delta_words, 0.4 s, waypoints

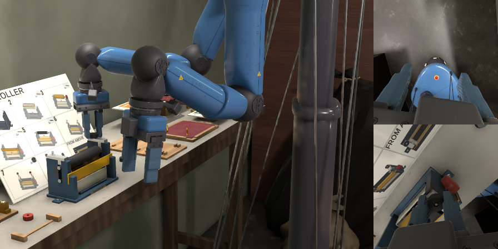R -273 490 1649, 1 100 0, 92 -1 39, 24. L -100 428 1161, -11 99 -9, -61 0 79, 72. Camera 624, 0 27 96, 100 0 0

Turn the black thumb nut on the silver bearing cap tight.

R near 1 cw 44 close 7 L near 1
